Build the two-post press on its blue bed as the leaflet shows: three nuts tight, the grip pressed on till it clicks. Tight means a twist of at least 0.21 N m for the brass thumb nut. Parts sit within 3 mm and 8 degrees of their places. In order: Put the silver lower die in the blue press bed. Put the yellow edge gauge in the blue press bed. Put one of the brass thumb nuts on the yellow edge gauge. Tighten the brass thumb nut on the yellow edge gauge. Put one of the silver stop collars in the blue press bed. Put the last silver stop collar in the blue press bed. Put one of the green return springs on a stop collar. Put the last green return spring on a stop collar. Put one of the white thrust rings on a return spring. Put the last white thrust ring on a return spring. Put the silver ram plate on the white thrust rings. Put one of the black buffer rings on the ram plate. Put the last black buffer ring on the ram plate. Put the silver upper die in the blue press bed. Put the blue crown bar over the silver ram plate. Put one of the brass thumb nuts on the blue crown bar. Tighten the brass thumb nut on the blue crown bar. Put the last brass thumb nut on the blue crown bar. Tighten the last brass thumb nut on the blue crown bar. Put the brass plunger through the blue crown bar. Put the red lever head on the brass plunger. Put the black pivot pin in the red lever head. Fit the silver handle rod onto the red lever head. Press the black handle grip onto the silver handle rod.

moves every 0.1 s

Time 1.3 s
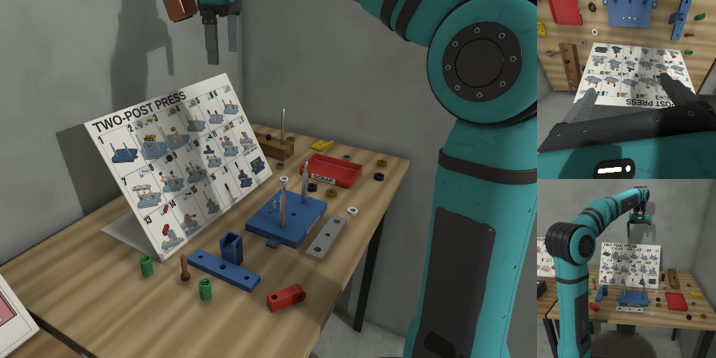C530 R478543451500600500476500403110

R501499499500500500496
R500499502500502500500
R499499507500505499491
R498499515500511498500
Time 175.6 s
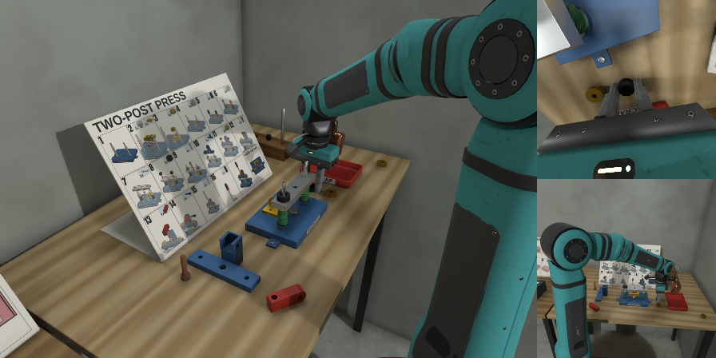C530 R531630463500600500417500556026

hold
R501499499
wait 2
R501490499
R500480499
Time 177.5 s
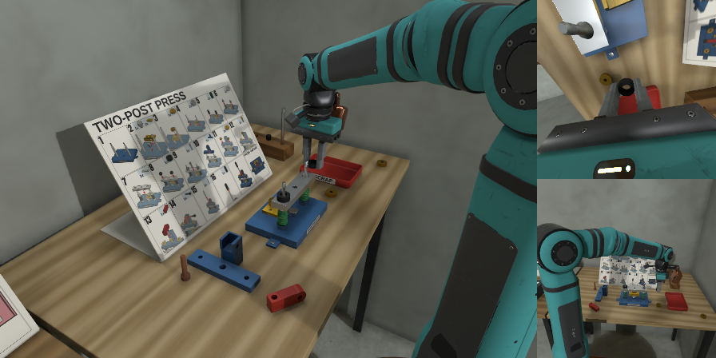C530 R530610460500600500417500555026

R490451465500497500500
R489450461500496500500
R487457456499496500500
R487468455499496500500
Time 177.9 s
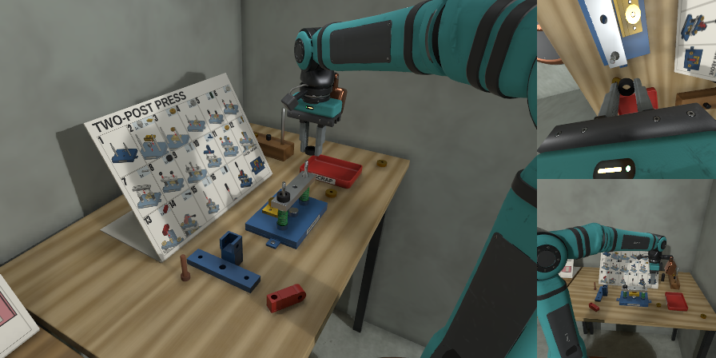C530 R527597451500600501415500552026

R490488464
R494504476
R498510488
hold
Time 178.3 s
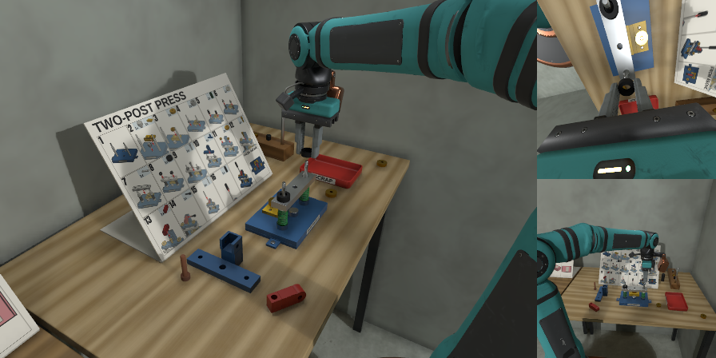C530 R524594440500600500413500550026

hold
hold
hold
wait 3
R500505499501499500500
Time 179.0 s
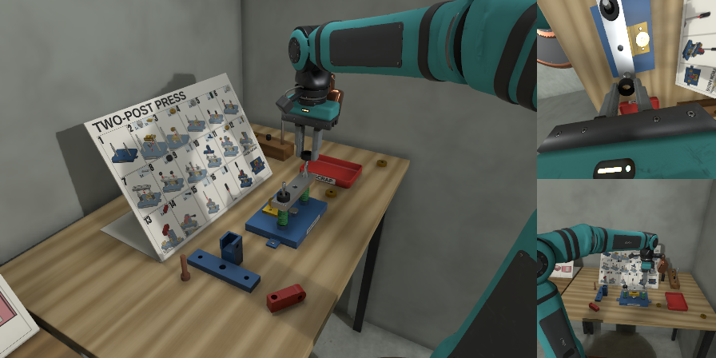C530 R524595440500600500413500550026

R500511499
R500520499
R500525499
R501524499
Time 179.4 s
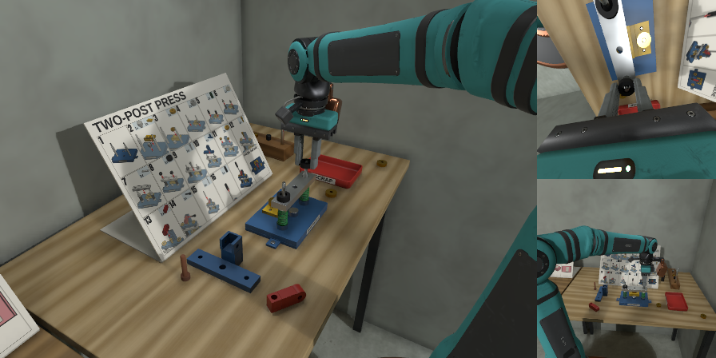C530 R523601440500600500413500549026

R501519500
R501514499
R501511499
hold
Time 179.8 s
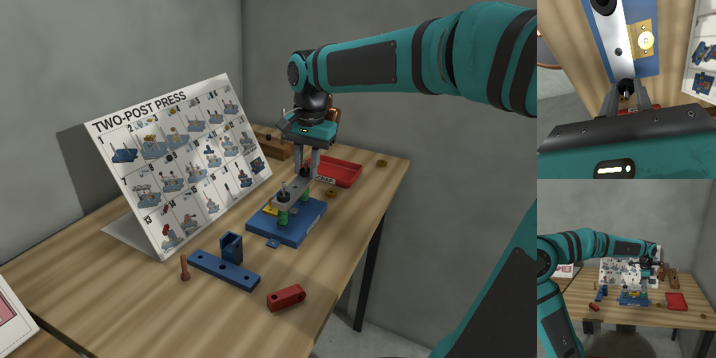C530 R523606440500600500413500549026

hold
hold
hold
R500499499500500500514
R500499499500500500511
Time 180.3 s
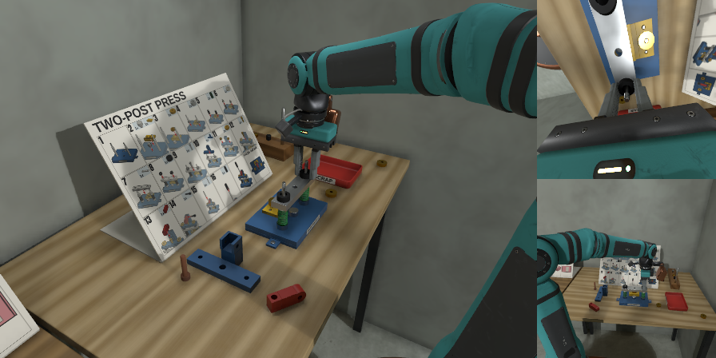C530 R523607440500600500413500549028

hold
hold
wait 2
R501491499
R501481499
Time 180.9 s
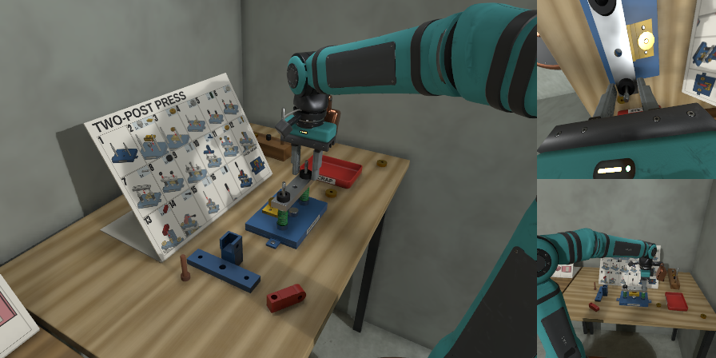C530 R523606440500600500413500549037

R501466499
R500456502
R493454516
R485458533500501500503
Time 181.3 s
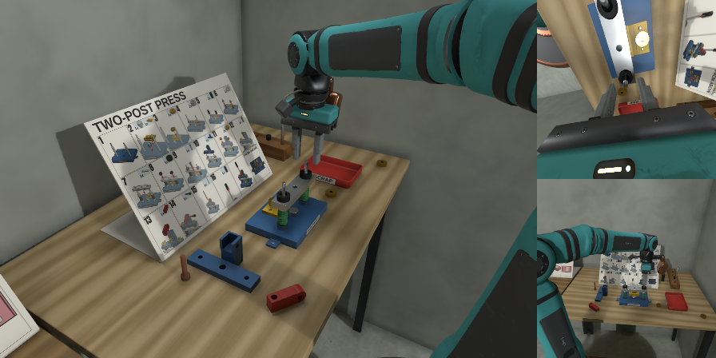C530 R523595441500600501413500549037

R478467548
R474475557499502500495
R472482561
R471486563500502501494
